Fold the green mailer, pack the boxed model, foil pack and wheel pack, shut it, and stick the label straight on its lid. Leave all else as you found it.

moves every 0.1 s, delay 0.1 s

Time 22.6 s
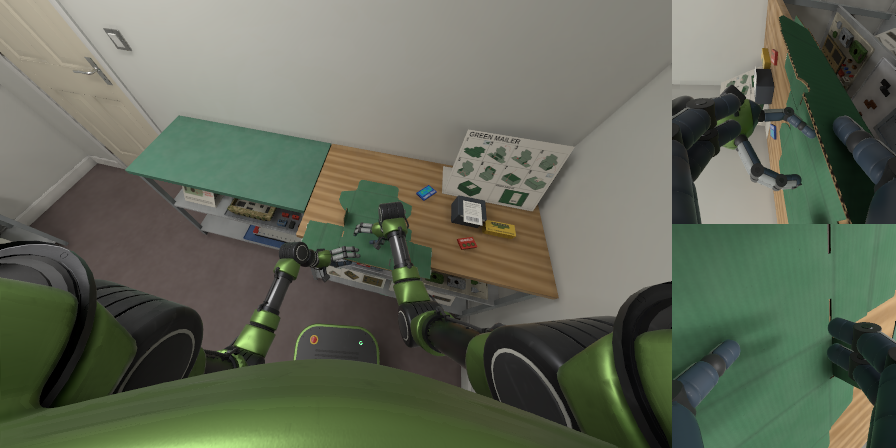C560 R534713359448583520422444528071t500455646i512543647m488543647e557651268 L519698332595526515474597496074t500548645i512457647m488457647e446654243

L516508538499500512500t500492500
L510507524
L505504511t500498501
Rt500478498 Lt500501501
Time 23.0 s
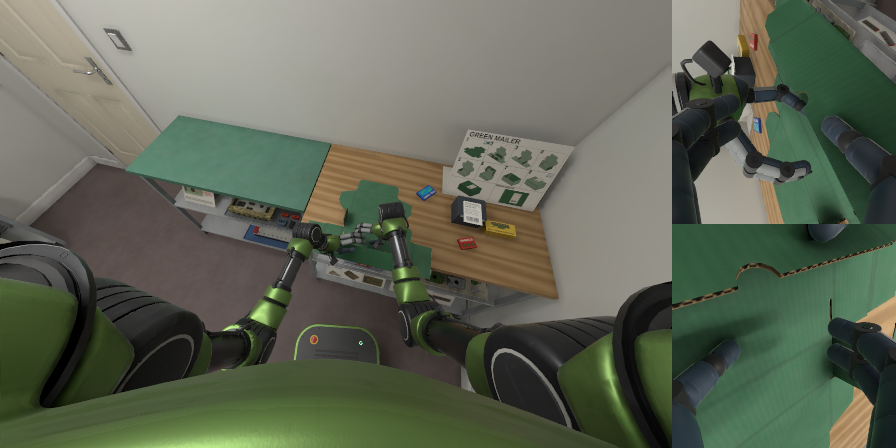C560 R534713359448583520422444529070t500455646i512543647m488543647e556651268 L524700344591539514461592493064t500539645i512457647m488457647e450654257

L502501502501500501500t500503501
Lt500504500
Lt500505500
Lt500506500
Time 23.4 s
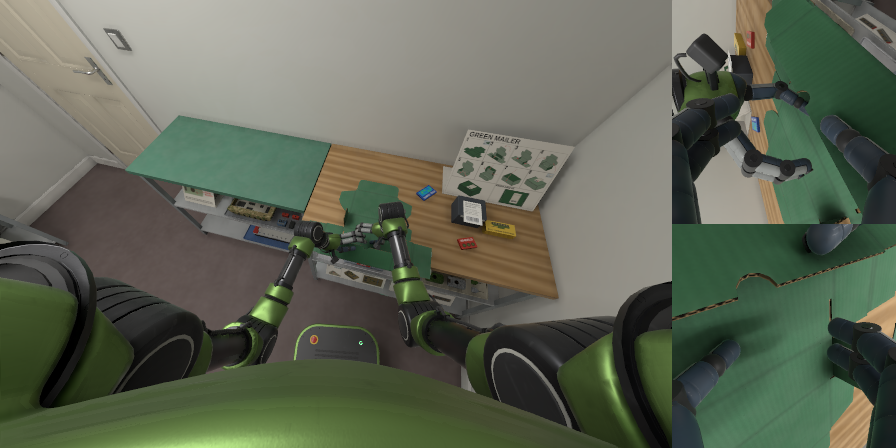C560 R534713359448583520422444529071t500455646i512543647m488543647e557651268 L524700345590541514460591494065t500539645i512457647m488457647e451654258

L500501498500500499500t500506500
L494495484501500494500t500507500
L487492467502500489500
L482496454503500484500t500506500
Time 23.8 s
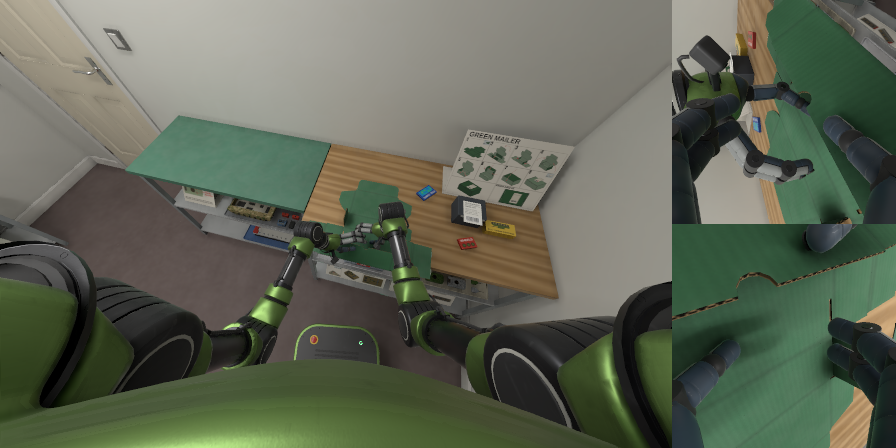C560 R534713359448583519422444529070t500455646i512543647m488543647e556651267 L523699342592537514463593494069t500543645i512457647m488457647e449654253

Rt500479499 L477505451503500483500
L466513468502499488500
L453517490501498495500t500499500
Rt500479498 L441518510500498502500t500497500
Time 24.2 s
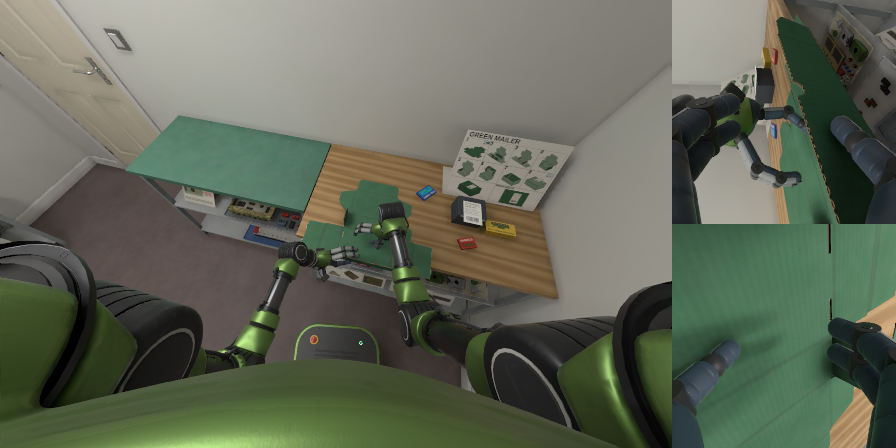C560 R534713359448583520422444529070t500455646i512543647m488543647e557651268 L514700329596522516479598497073t500547645i512457647m488457647e446653239

L437516521499499506500
L447508527498502509500
Rt500479498 L466500531498507510500
L492491535499515509500
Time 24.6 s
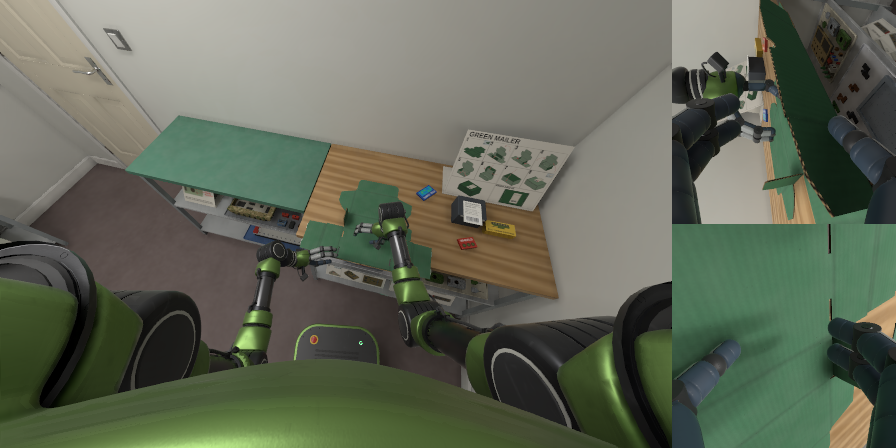C560 R534713359448583520422444529070t500456646i512543647m488543647e557651268 L494705335595527515473596496070t500545645i512457647m488457647e449654246

L515485538499522508500
L533484532500527508500t500499500
L544486522501529508500
Rt500480498 L549492505501530507500
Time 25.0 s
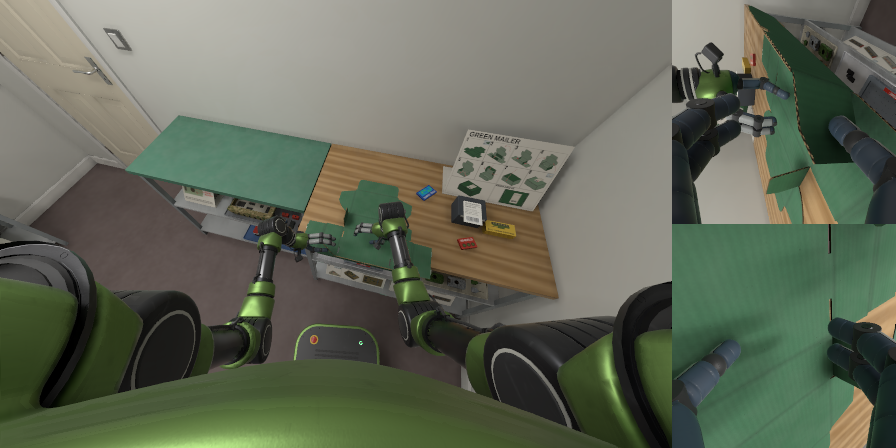C560 R534713359448583520422444529070t500455646i512543647m488543647e557651268 L497701345593535495465594502071t500546645i512457647m488457647e449654262

L549497491502529507500t500497500
L543504477502525506500
L534509469502521505500
L521509474501513503500t500498501
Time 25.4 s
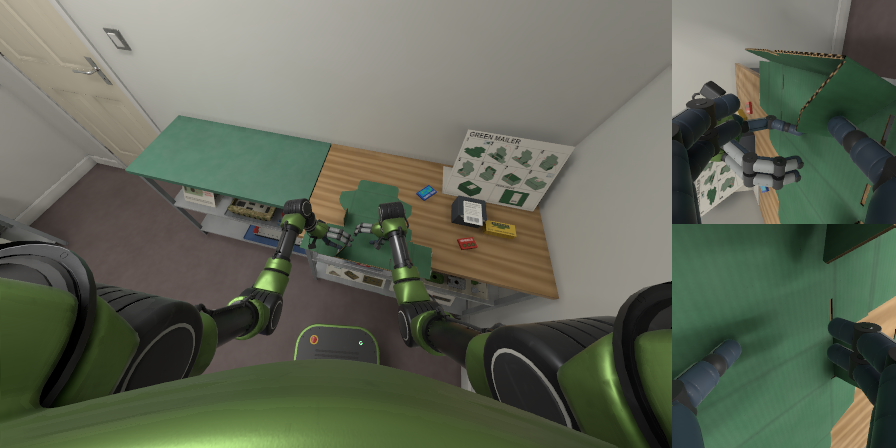C560 R534713358448583519422445529070t500456646i512543647m488543647e556651267 L514700342582544463460590518069t500544645i512457647m488457647e455651276

Rt500479498 L509504487
L496497507499496499500
L486492522499489497500
L477492527498484496500t500501500
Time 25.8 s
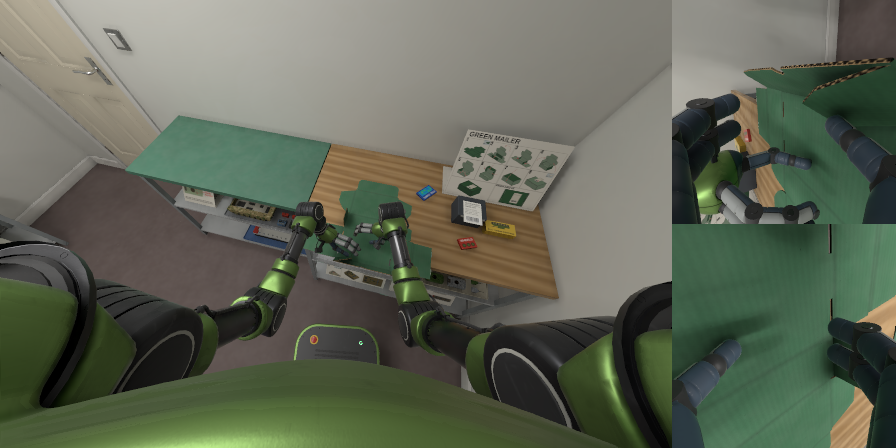C560 R534713359448583519422444529070t500456646i512543647m488543647e556651268 L517702338578545458460589522068t500542646i512457647m488457647e455651276

L470495524499481496500
L464498516498479496500
R501509497t500479498 L461500508499477496500t500501499
R501500497 L464498498500472502500
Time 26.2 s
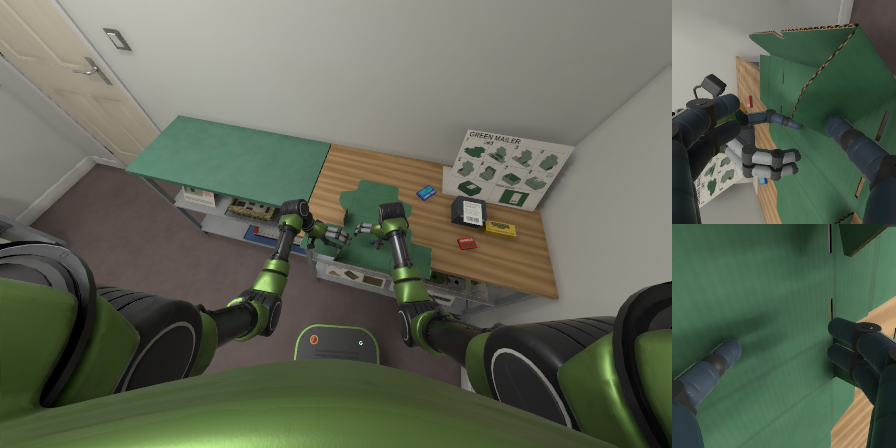C560 R534713359448583519422444529070t500456646i512543647m488543647e557651267 L506699346589540477461592510069t500543646i512457647m488457647e451652271

R502490497501500503500 L469497491500469508500
R508484497502501506500 L477496491500470513500
R518481496504502510500t500487498 L484498495499474513500
R540481498506504514500t500503500 L490503501498480512500
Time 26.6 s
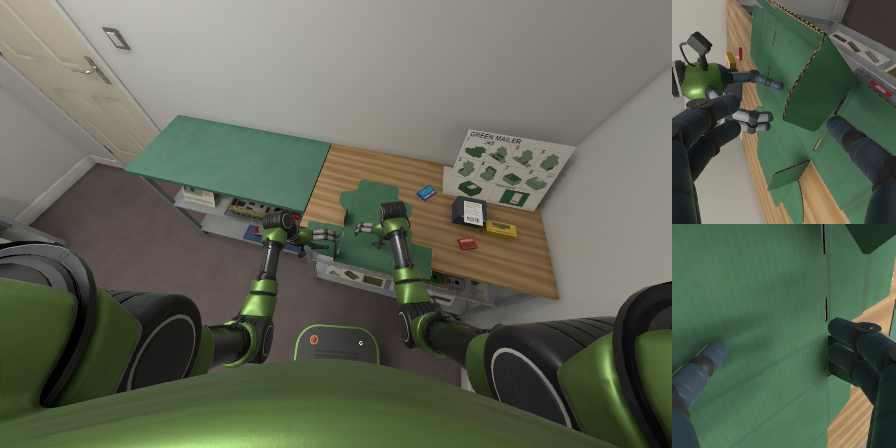C560 R534710357446582520423443529086t500440645i512543647m488543647e557651265 L496699345588546505454589497069t500544645i512457647m488457647e449654256

R563484499507505517500t500516502 L493508506498484511500
R584488502508506518500t500518502 L495512509497487510500
R594490504509506518500 L496514509497488510500
R593494508509507518500 L497514507497489509500
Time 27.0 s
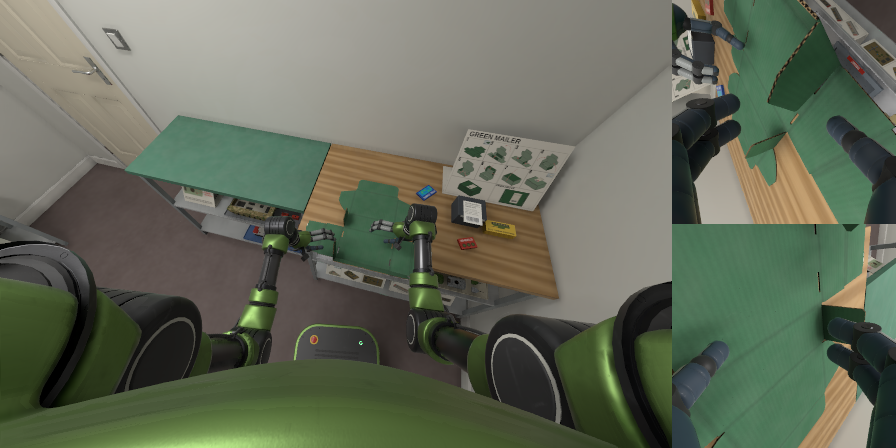C560 R556704358432567530439426527074t500452646i512543647m488543647e564652263 L492702348577560523443580482069t500544645i512457647m488457647e448654253

R585499511509508518500t500503500 L498513503498490508500
R571508515509511518500 L499511501
R556516517509512516500 L500511499500497503500
R533519513507509511500 L499515497
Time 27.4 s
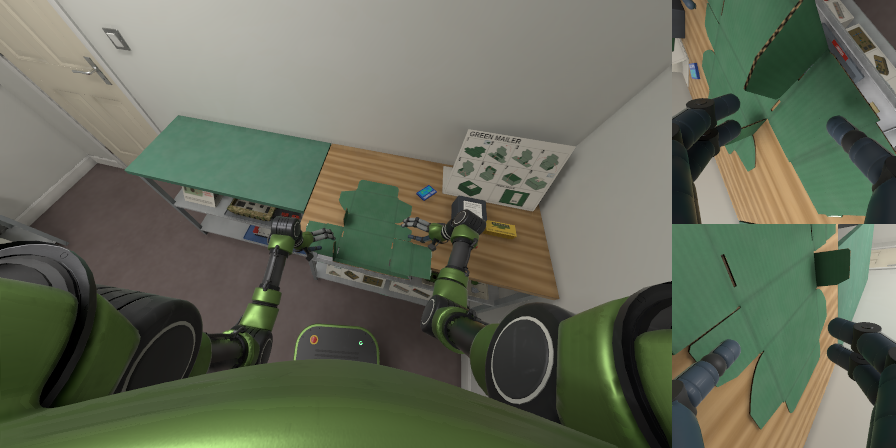C560 R581704361423549541457413524070t500456646i512543647m488543647e573649269 L491706349570566528439575475069t500544645i512457647m488457647e448654252

R514518507 L498520495
R502512502 L498521495
L498518496
L499511497
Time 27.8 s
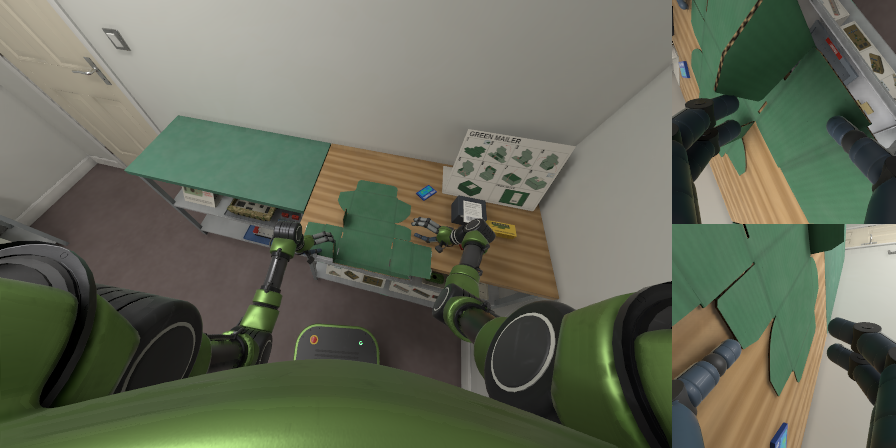C560 R589710365422538550468408521070t500456646i512543647m488543647e579646273 L491712348569567529438575474069t500543645i512457647m488457647e448654252

Lt500502501
R499500499
Lt500503501
hold
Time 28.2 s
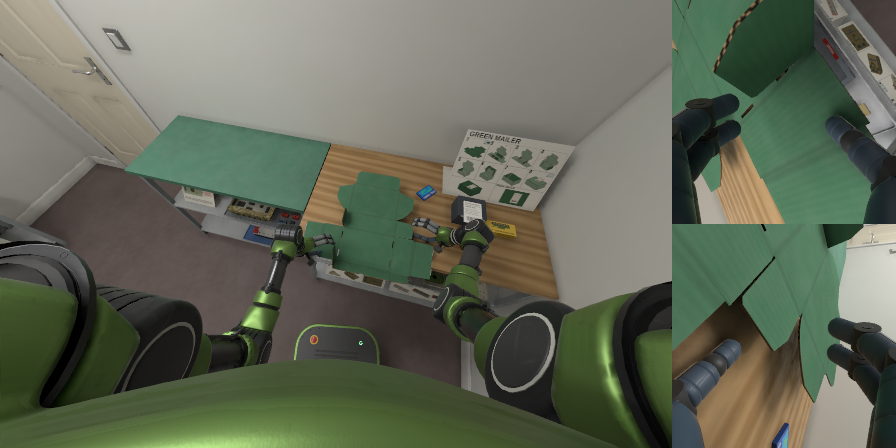C560 R589710365423539550467408521070t500456646i512543647m488543647e579646274 L491714348569567529438574475069t500543646i512457647m488457647e448654252

Lt500503500
hold
R494499501
R485499504500499500500 Lt500503500
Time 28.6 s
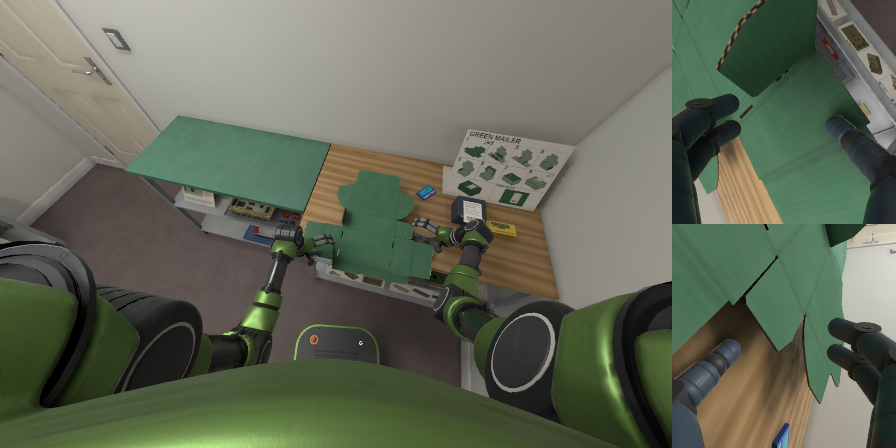C560 R589710365423539550467408521070t500456646i512543647m488543647e579647273 L491714348569567529438574475069t500543646i512457647m488457647e448654252

R476499506
R472499508500498500500
R476499506 L500494500500499500500
R485499503 L501482502500498500500t500503499
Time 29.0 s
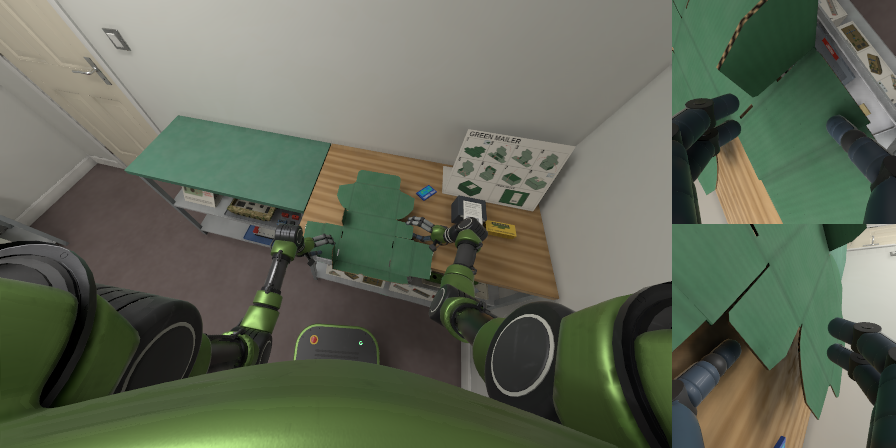C560 R583710367422539549467408521070t500456646i512543647m488543647e577647273 L491715348569567529438574475070t500544646i512457647m488457647e448654252

L505474508500502501500
L509474516499511504500
L515478527498521508500t500499500
L522483540498529511500t500498501
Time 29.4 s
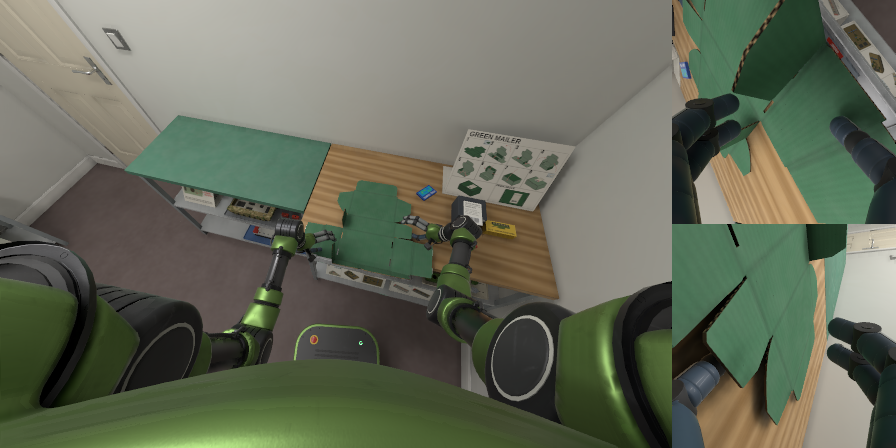C560 R579710368422539548467408521070t500456646i512543647m488543647e576647273 L493708350568568527436573476072t500546645i512457647m488457647e449654255

R500500500 L526487543498531511500
L528491536498529511500
L536495518499523509500t500499500
L550498499500516507500
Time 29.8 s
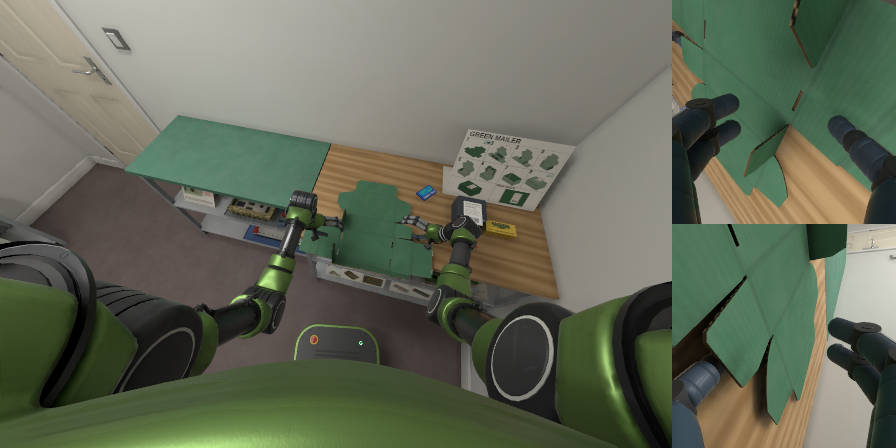C560 R579710368422539548467408521070t500456646i512543647m488543647e575647273 L502704363563578500422563501071t500545646i512457647m488457647e457648281

Rt500500499 L562501485500510505500
L567503480501506504500
L565507480501504502500
L562512483
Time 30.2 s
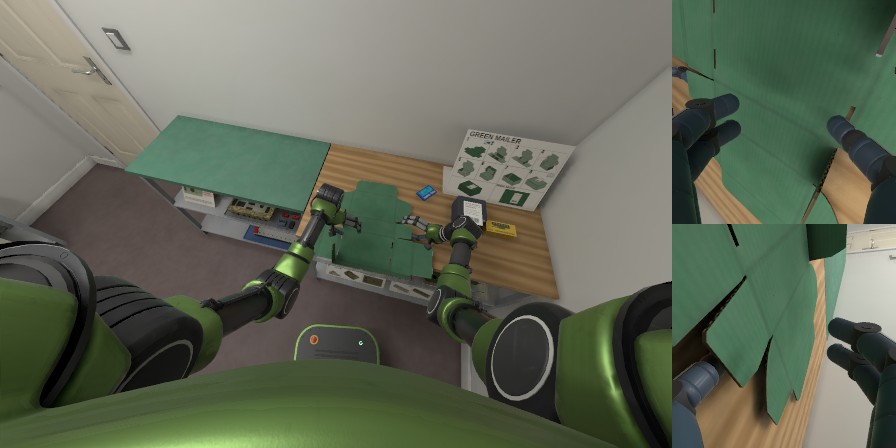C560 R579710368422539548467408521070t500456645i512543647m488543647e575647273 L520704360558581492419558511070t500544646i512457647m488457647e464646285

L550517487500501500500
L533519491
Rt500501501 L517520495
L506520497
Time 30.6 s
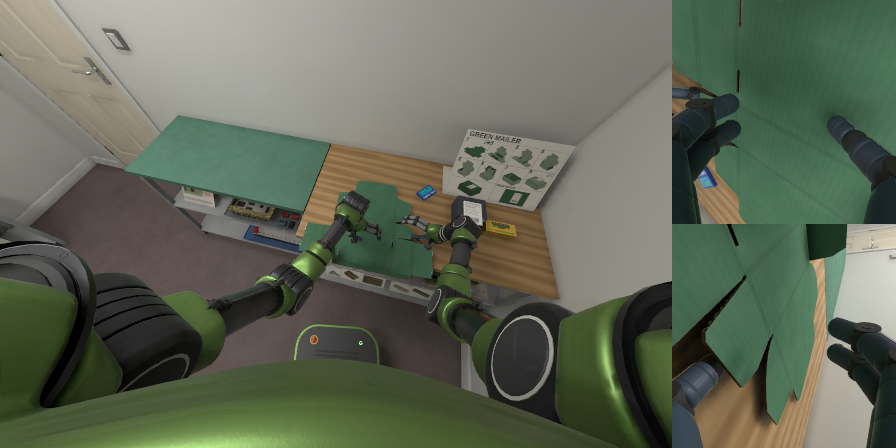C560 R579710368422539548467408521070t500456645i512543647m488543647e575647273 L539710355556582491419557513070t500544646i512457647m488457647e473643287

R495492500499500499500t500503501i500498500m500498500 L501516499
R489481502498500497500t500508500i500495500m500495500 L499510499
R481474504497501495500t500515498i500490499m500490499 Lt500504500
R475475506497502495500t500524495i500483497m500483497 Lt500507501
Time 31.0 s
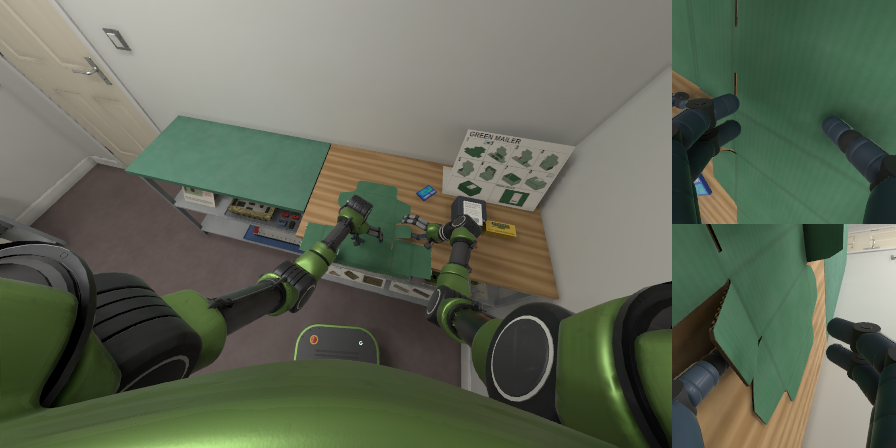C560 R578707369423541548465409522065t500458646i512540647m488540647e573648272 L540714356556583492418556513065t500539645i512457647m488457647e474642289

R471482507497503495500t500519496i500487498m500487498 Lt500508501
R468491508497504496500t500495501i500503501m500503501 Lt500509501
R466500508498505496500t500489503i500505502m500505502 Lt500510501
R466508508498505497500t500487504 Lt500511502
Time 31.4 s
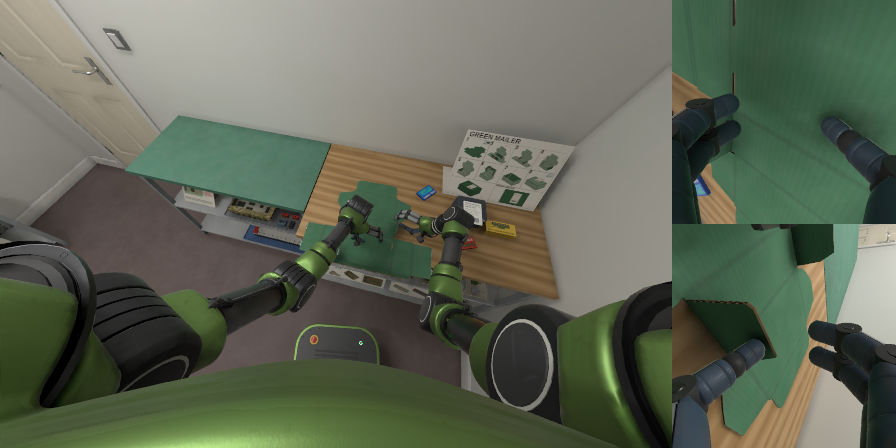C560 R568702372427548549461412527042t500471644i512530646m488531646e568650270 L540714356555583492418556513065t500539644i512457647m488457647e474642289

R469516507499505498500t500496502i500499500m500499500 Lt500512502
R473523506i500498500m500498500 Lt500513502
R480522503500503500500t500501501 L500507498t500514501
R488514502t500502500 Lt500514501
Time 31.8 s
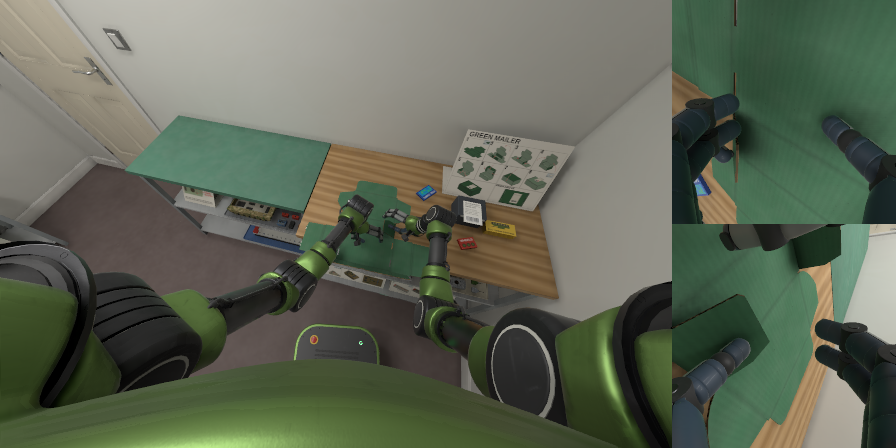C560 R559706374431550552460414530052t500464646i512532647m488532647e566650269 L540714356555583492418556513066t500540645i512457647m488457647e475642289

Rt500502500 Lt500515500
Rt500502499 Lt500516500
Rt500502499
Rt500502499 Lt500517500
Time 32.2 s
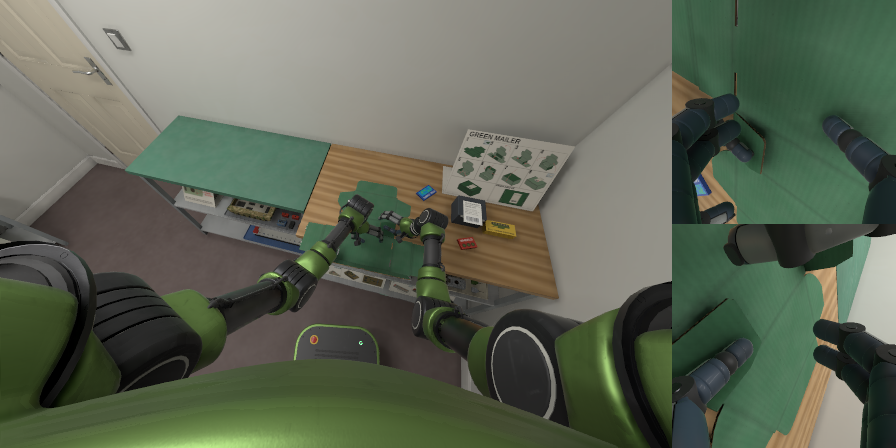C560 R556710375432550553460413531048t500467646i512531647m488531647e565650269 L540713356555583492418556513066t500541645i512457647m488457647e475642289

R500500500 Lt500517500
Rt500501500 Lt500518500
Lt500519500
R501499500t500503500i500497500m500497500 Lt500519499
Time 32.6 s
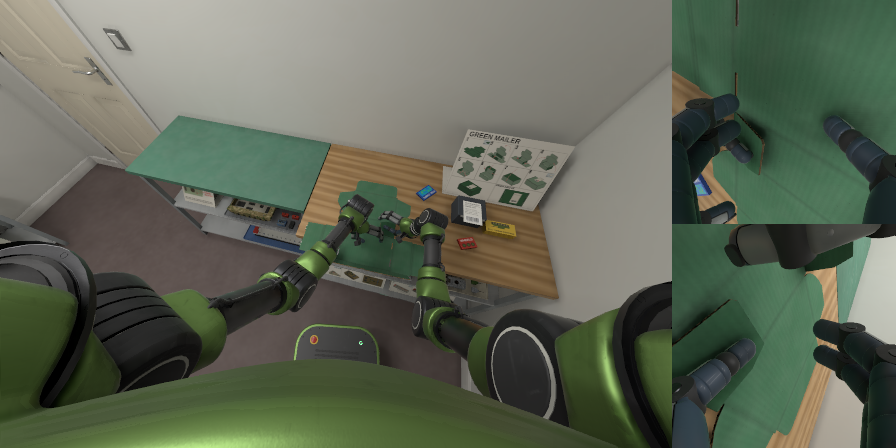C560 R556710375432550553460413531046t500468645i512531647m488531647e565650269 L540713356555583492418556513067t500541646i512457647m488457647e475642289

R509492497500499500500t500504499 Lt500520499
R519483494500497500500t500510498i500492499m500492499
R530483491500496501500t500517495i500486497m500486497 Lt500520499
R536488490501496502500t500520493i500483495m500483495
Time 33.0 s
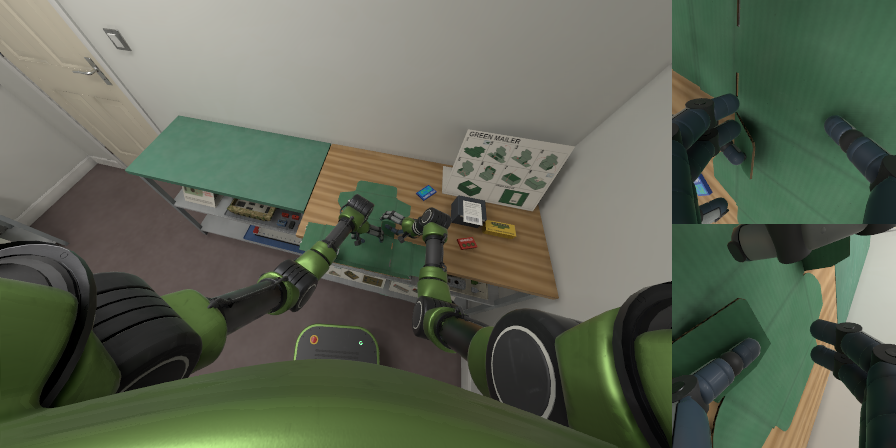C560 R559707374431550552460413530038t500473645i512528646m488528646e566650269 L540713356556583492418556513068t500542646i512457647m488457647e475642290

R535496491501495501500t500518494i500484496m500484496 Lt500521499
R529500492500494498500t500509498i500491498m500491498
R517502496497493489500t500486507i500508504m500508504
R506503499493491480500t500484507i500510504m500510504 Lt500521498
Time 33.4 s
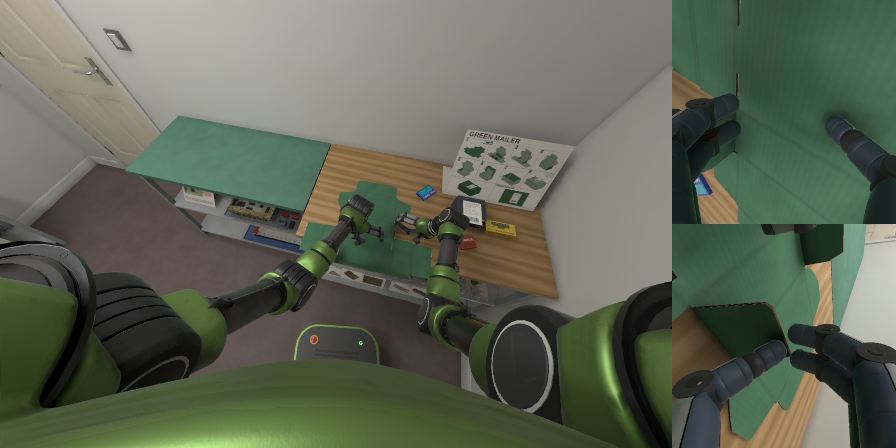C560 R571705370428550548458413527000t500494639i512510642m488510642e570649271 L540713356555583492418556512068t500542646i512457647m488457647e474642290

R498504501491490473500m500509504 Lt500522498
R495505502489490470500t500496501i500503501m500503501
R494505503489490469500
R494506503489490469500t500501500i500499500m500499500 Lt500522498
